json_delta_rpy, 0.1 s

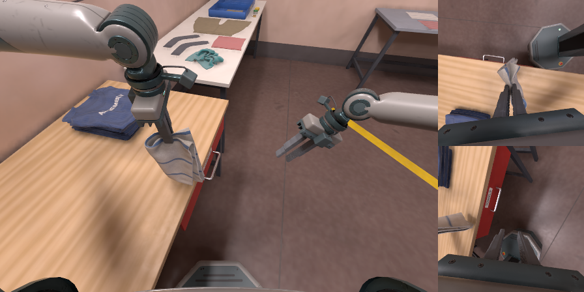R 507 -233 931, 3 49 -87, -6 -87 -49, 36. L 466 138 1072, 10 1 -99, -99 0 -10, 8. Base. Head 0 50. Camera 132 -1 1435, 64 0 -77, 0 -100 0

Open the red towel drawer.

{"right": {"position": {"x": 5.9, "y": 12.3, "z": -7.2}, "rotation": {"roll": -0.1, "pitch": -0.1, "yaw": -0.8}}, "left": {"grip": 0.03}}
